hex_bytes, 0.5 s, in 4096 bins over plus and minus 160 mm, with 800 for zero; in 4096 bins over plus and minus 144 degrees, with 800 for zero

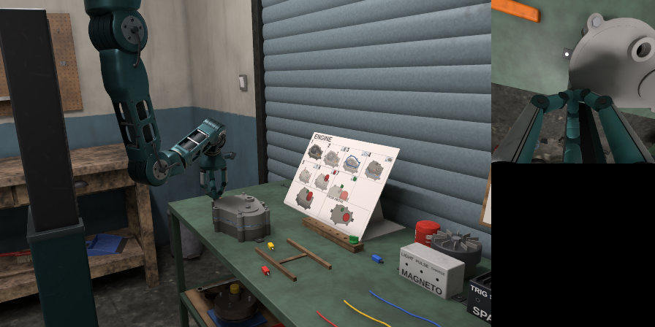R -126 414 1280, 0 100 0, 22 0 -97, 0, tips 0 -7 152, 6 3 153, -4 2 150. Base. Camera 520, -1 24 97, 100 5 0

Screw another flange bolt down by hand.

8028037578007FD891FFF80075D8778CD87A8B97408738AD800800800
